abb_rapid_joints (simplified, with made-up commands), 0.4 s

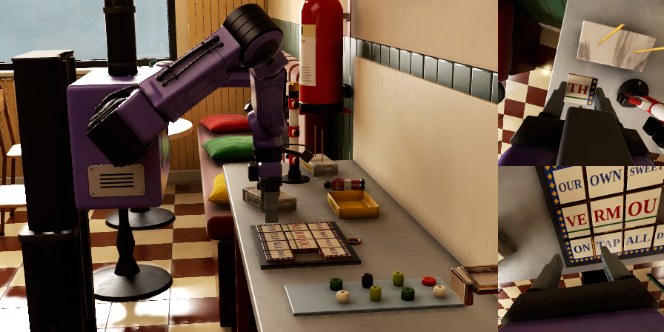R joints 128 -3 54 108 109 58 68, 356 54 813, 0 0 -100, 4 -100 0, 72. L joints 128 86 46 64 -56 -88 11, 456 699 849, 21 3 -98, 14 -99 0, 54. Torso joints 647. Base. Camera 230 -1532 1296, 5 97 -23, 100 -6 -2
T_ROB_R: MoveAbsJ [127.8,-2.5,54.5,108.2,108.9,57.9,67.7], v10, fine, tool0;
T_ROB_R: g_MoveTo 72.3;
T_ROB_L: MoveAbsJ [128.1,85.7,46.4,63.8,-56.0,-88.5,10.6], v10, fine, tool0;
T_ROB_L: g_MoveTo 54.1;
Set_torso [646.5];
Set_base [0.0,0.0,0.0];

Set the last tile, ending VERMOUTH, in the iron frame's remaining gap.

T_ROB_R: MoveAbsJ [132.0,5.3,53.6,113.2,109.5,60.4,62.6], v150, fine, tool0;
T_ROB_L: MoveAbsJ [141.6,98.9,62.2,79.9,-55.7,-124.4,32.3], v300, fine, tool0;
T_ROB_L: g_MoveTo 49.2;
Set_base [0.1,0.0,0.0];
